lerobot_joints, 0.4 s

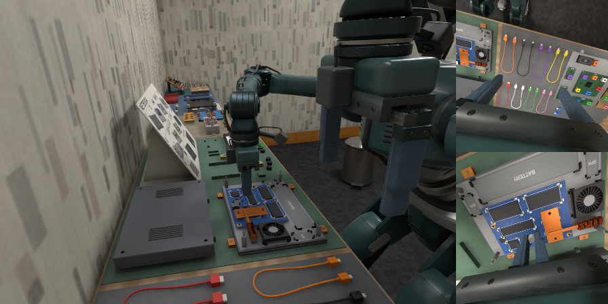R joints 98 18 -94 93 97 -88 79, 449 -23 64, 0 0 -100, 8 100 0, 11. L joints 142 59 -115 98 -61 107 -142, 398 325 266, 0 0 -100, 0 100 0, 110. Torso joints 268. Base. Camera 570 576 407, -12 -92 -37, -99 15 -5
{"right_j1.pos": 97.8, "right_j2.pos": 18.0, "right_j3.pos": -94.2, "right_j4.pos": 92.5, "right_j5.pos": 97.4, "right_j6.pos": -87.9, "right_j7.pos": 78.7, "right_grip.pos": 10, "left_j1.pos": 142.5, "left_j2.pos": 59.0, "left_j3.pos": -114.7, "left_j4.pos": 98.3, "left_j5.pos": -61.4, "left_j6.pos": 107.5, "left_j7.pos": -142.0, "left_grip.pos": 100, "t1.pos": 267.8, "forward.pos": 0.0, "left.pos": 0.0, "turn_left.pos": 0.0}

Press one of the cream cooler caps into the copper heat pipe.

{"right_j1.pos": 96.1, "right_j2.pos": 8.0, "right_j3.pos": -94.5, "right_j4.pos": 78.1, "right_j5.pos": 96.7, "right_j6.pos": -87.2, "right_j7.pos": 70.3, "right_grip.pos": 0, "left_j1.pos": 142.5, "left_j2.pos": 59.0, "left_j3.pos": -114.7, "left_j4.pos": 98.2, "left_j5.pos": -61.4, "left_j6.pos": 107.6, "left_j7.pos": -142.1, "left_grip.pos": 100, "t1.pos": 266.9, "forward.pos": -0.2, "left.pos": -0.2, "turn_left.pos": 0.0}
